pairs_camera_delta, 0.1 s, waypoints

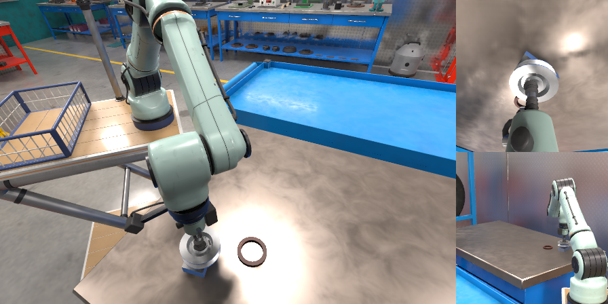R -55 181 444, 9 83 55, -52 -43 74, 0. Camera 1469, -5 -77 -64

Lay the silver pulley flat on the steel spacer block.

position x=+1 y=+9 z=+8 rotation rx=-0.3 ry=+0.2 rz=-0.1
